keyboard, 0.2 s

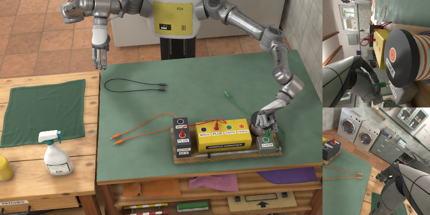R -297 1162 1350, 0 100 0, -14 0 -99, 104, tips 9 -10 133, 25 112 135, 7 113 135, -11 113 131. L 396 1353 1047, -2 61 -79, 99 13 8, 0, tips 18 -40 122, 21 -62 124, 7 -49 67, -12 -47 60. Base. Camera 1459, -3 74 67, 100 4 0

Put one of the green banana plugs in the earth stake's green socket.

L> f2
